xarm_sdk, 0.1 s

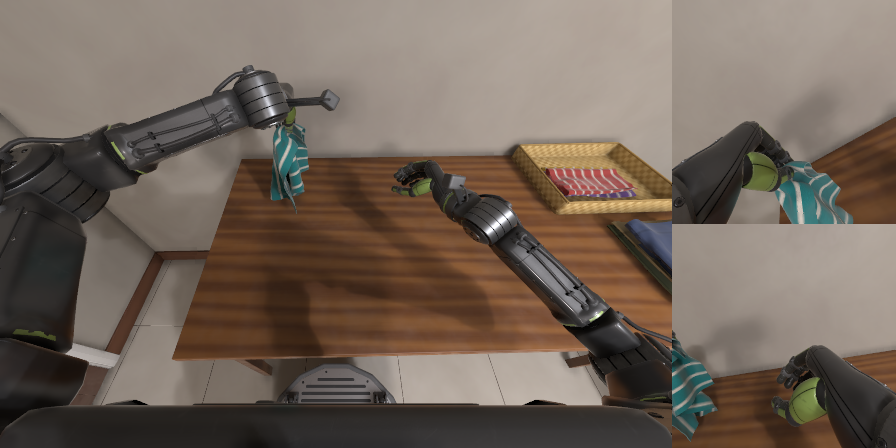R 537 -151 955, 43 70 -58, 90 -32 28, 19, tips 15 30 124, 21 64 125, 4 64 125, -13 64 122, -27 66 109. L 632 108 1048, 40 3 -92, -91 -9 -40, 0, tips 14 -39 125, 21 -51 126, 3 -49 126, -12 -47 122, -28 -48 110. Base. Head 0 52. Camera 98 -1 1354, 62 0 -79, 0 -100 0
right.set_servo_cartesian([537.4, -151.5, 954.6, 153.9, -50.1, 91.1])
right.set_gripper_position(166)
right.move_thumb(14.8, 30.1, 123.9)
right.move_index(20.8, 63.7, 125.0)
right.move_middle(4.4, 64.2, 125.1)
right.move_ring(-12.7, 64.2, 121.8)
right.move_little(-27.4, 66.1, 109.0)
left.set_servo_cartesian([632.5, 108.3, 1048.5, -156.4, -0.3, -84.6])
left.set_gripper_position(0)
left.move_thumb(13.9, -39.1, 125.0)
left.move_index(20.8, -51.0, 125.8)
left.move_middle(3.4, -49.2, 126.1)
left.move_ring(-12.1, -47.3, 122.2)
left.move_little(-27.7, -48.4, 109.6)
base.move(0.0, 0.0, 0.0)
head.move(0.0, 51.9)

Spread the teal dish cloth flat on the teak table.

right.set_servo_cartesian([531.6, -139.9, 952.9, 153.1, -57.2, 89.2])
right.move_thumb(14.7, 30.2, 123.9)
right.move_middle(4.3, 63.9, 125.2)
right.move_ring(-12.7, 64.3, 121.8)
right.move_little(-27.6, 66.4, 108.7)
left.set_servo_cartesian([623.1, 103.7, 1072.8, -155.5, -0.3, -84.1])
left.move_thumb(17.4, -60.1, 117.3)
left.move_index(20.4, -39.1, 120.9)
left.move_middle(4.4, -42.3, 122.6)
left.move_ring(-12.0, -47.9, 122.0)
left.move_little(-27.6, -48.4, 109.6)
base.move(0.0, 0.1, 0.0)
head.move(0.1, 51.8)
